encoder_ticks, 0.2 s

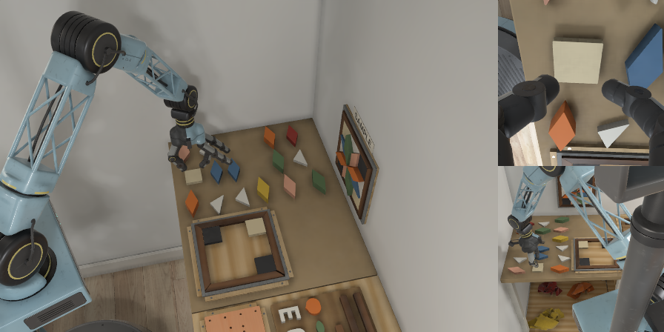R joints -27 46 1 103 -10 37 56, 630 277 70, -5 -13 -99, 94 -33 0, 41, tips 0 -33 176, 30 124 157, 0 31 178, -30 122 159. Torso joints 579. Base. Camera 255 -829 1376, 31 58 -76, 86 -51 -4
1739,2568,2063,3224,1931,2474,2685,41,0,-33,176,30,124,157,0,31,178,-30,122,159,579,0,0,2048

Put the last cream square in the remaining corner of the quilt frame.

1732,2574,2059,3220,1929,2475,2691,41,0,-34,176,30,125,156,0,31,178,-30,126,156,579,0,0,2048
